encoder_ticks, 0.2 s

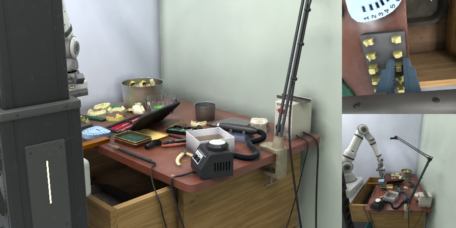R joints 49 24 132 1 24 -53, 312 -284 33, 0 0 -100, -7 100 0, 12. Torso joints 421. Base. Camera -1098 339 469, 78 -56 -27, -58 -81 -2
2601,2321,3556,2056,2316,1440,12,421,0,0,2048

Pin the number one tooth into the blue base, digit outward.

2601,2292,3553,2055,2348,1447,0,421,0,0,2048
